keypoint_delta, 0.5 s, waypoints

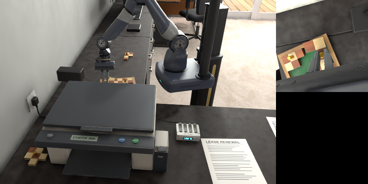R -189 762 1285, 1 94 -34, -100 0 0, 13. Base. Camera 855, 0 54 84, 100 0 0

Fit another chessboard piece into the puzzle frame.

R492528507496500503521500499 B500500500
